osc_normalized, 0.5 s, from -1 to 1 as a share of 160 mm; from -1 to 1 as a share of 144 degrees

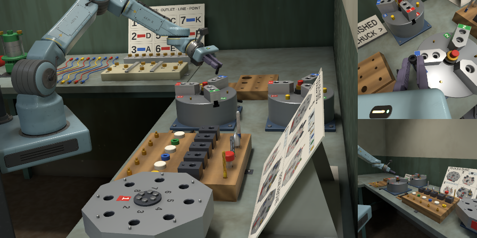R 664 -91 165, 31 -83 -46, -91 -40 10, 15. Base. Camera -165 -1643 622, 37 86 -35, 90 -43 -9

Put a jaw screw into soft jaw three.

[-0.084, -0.173, 0.013, -0.080, -0.067, -0.012, 1.00, 0.000, 0.000, 0.000]
